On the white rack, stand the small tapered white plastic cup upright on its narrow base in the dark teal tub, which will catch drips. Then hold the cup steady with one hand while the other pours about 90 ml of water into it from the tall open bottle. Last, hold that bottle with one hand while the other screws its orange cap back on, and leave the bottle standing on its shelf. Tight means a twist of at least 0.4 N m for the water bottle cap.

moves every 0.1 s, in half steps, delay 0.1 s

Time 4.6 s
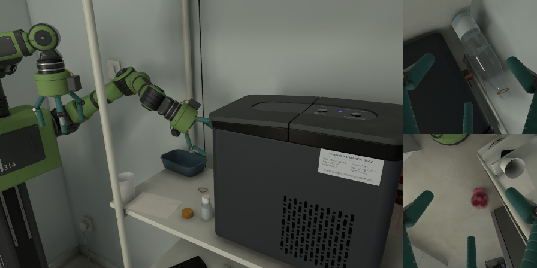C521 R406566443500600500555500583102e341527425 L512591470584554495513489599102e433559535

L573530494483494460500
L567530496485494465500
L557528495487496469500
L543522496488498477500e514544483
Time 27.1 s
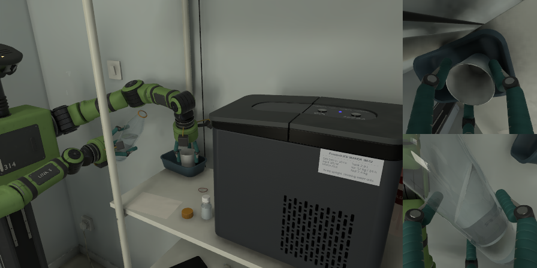C521 R431603511554503584560569459081e366608405 L485618503501595530580517442059e436567537

R535532579525498534500
R536528573525498534500
R534524565525498532500
R531524553523498530500
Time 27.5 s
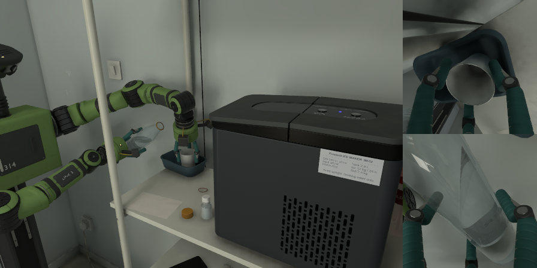C521 R438609526552501585544585472081e372614419 L485618503501595530580517442059e436567537

R529524541520498528500
R526524522518500526500
R525520510516500524500
R522514498512500519500
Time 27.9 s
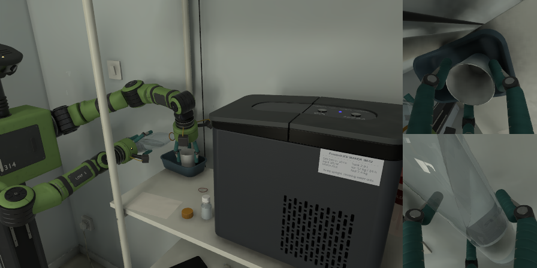C521 R443614532551499586529594484081e374615426 L485618503501595530580517442059e436567537

R519504494511500515500
R515496489509500513500
R511494491507500509500
R509492493503500506500
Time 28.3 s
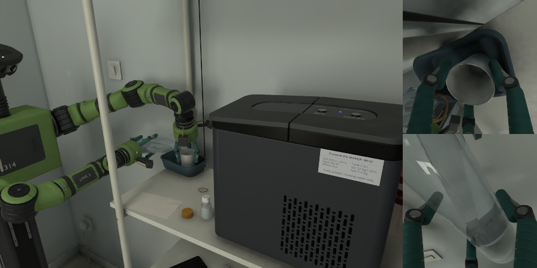C521 R446615532551499586519598490081e375613426 L485618503501595530580517442059e436567537

R507494495502500504500
R504494496502500502500
hold
hold
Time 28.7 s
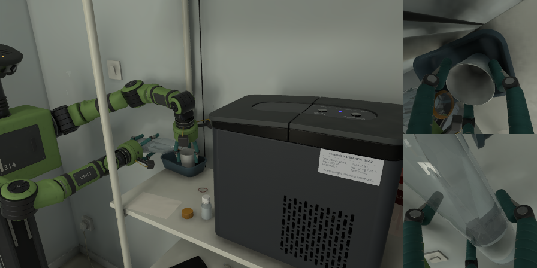C521 R447614531551499586517598492081e375611426 L485618503501595530580517442059e436567537

hold
hold
hold
hold
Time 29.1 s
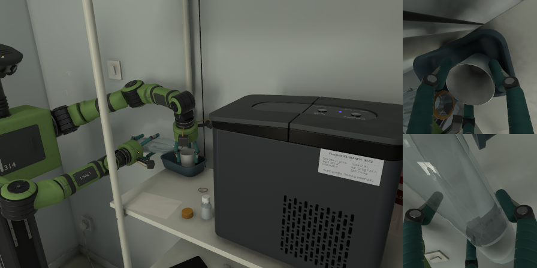C521 R447614531551498586517598492081e375611426 L485618503501595530580517442059e436567537

hold
hold
R502494502500500502500
R502488504502500502500
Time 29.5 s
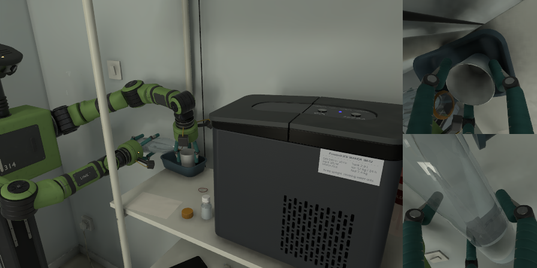C521 R447614531551498586517598492081e375611426 L485618503501595530580517442059e436567537

R502486504502500504500
R502486502504500504500
R500488500504500504500
R500488500504500504500
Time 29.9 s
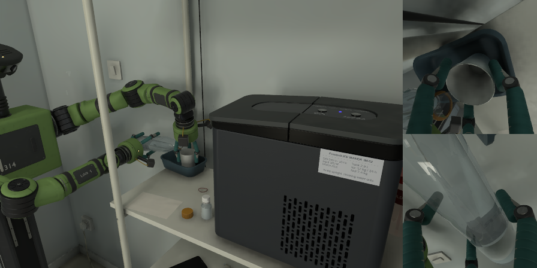C521 R447612531551499586514599493081e376610427 L485618503501595530580517442059e436567537

R500488500504500504500
R500488498503500506500
R500488500505500507500
R500488498505500507500
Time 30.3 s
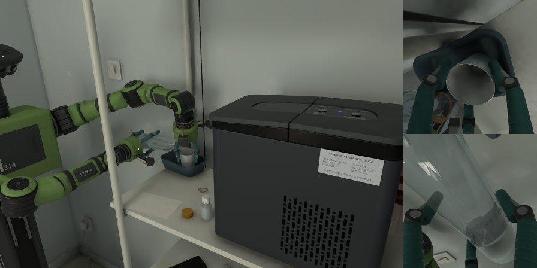C521 R447610531551498586511599495081e376609426 L485618503501595530580517442059e436567537

R502488500503500506500
R502488500503500506500
R502488500504500504500
R500490498504500504500
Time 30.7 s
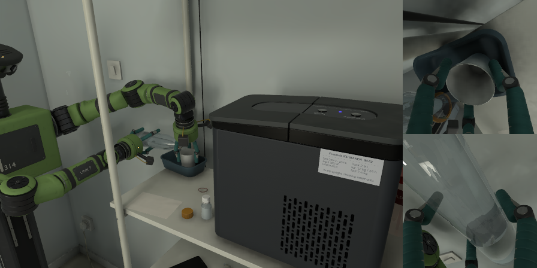C521 R447608531551498586507600498081e376608426 L485618503501595530580517442059e436567537

R500488498504500504500
R502490498504500504500
R502490500504500504500
R502492500
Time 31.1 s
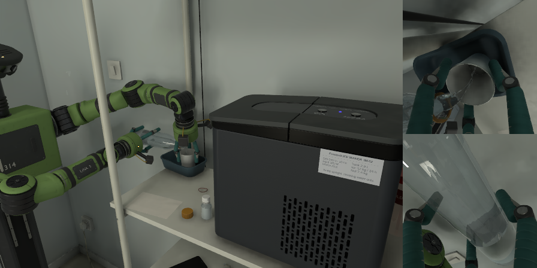C521 R448606531552498586504600500081e376607426 L485618503501595530580517442059e436567537

hold
hold
R500498500500500500500
hold
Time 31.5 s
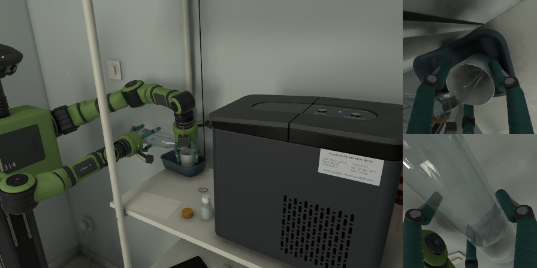C521 R448605531552498586503600501081e376606426 L485618503501595530580517442059e436567537

hold
hold
hold
hold
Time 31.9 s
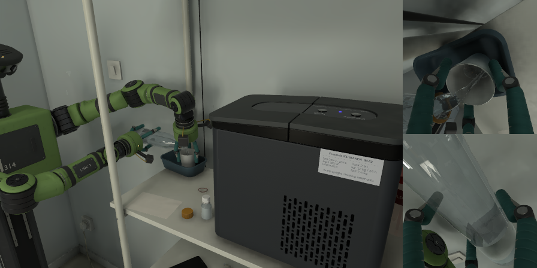C521 R448605531552498586503600501081e376606426 L485618503501595530580517442059e436567537

hold
hold
hold
hold
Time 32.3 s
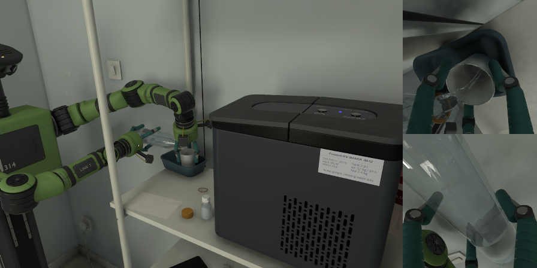C521 R448605531552498586503600501081e376606426 L485618503501595530580517442059e436567537

hold
hold
hold
hold
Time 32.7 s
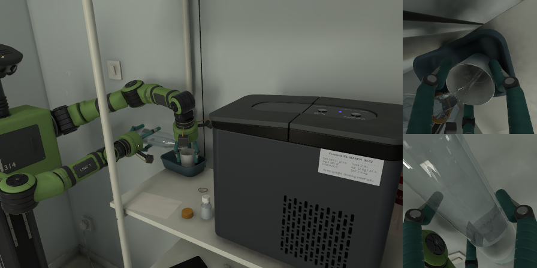C521 R448605531552498586503600501081e376606426 L485618503501595530580517442059e436567537

hold
hold
hold
hold
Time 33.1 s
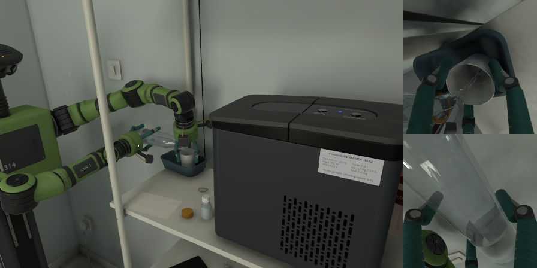C521 R448605531552498586503600501081e376606426 L485618503501595530580517442059e436567537

hold
hold
hold
hold
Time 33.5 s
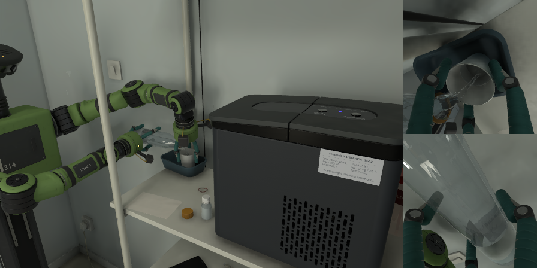C521 R448605531552498586503600501081e376606426 L485618503501595530580517442060e436567537

hold
R500500500
R498506500498500498500
R498512500495500493500
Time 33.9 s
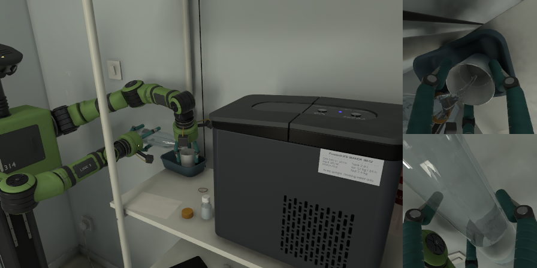C521 R448605531552498586503600501081e376607426 L485618503501595530580517442060e436567537

R498520500493500489500
R498522500491500487500
R500526500491500485500
R500526500489500485500
